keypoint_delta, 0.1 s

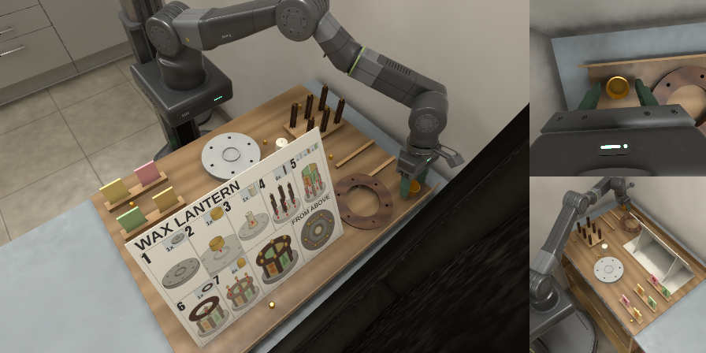R 405 721 462, 17 96 -22, -79 0 -61, 63. Base. Camera 760, 1 83 56, 100 -1 0

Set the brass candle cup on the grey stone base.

R501502500499499500499499500
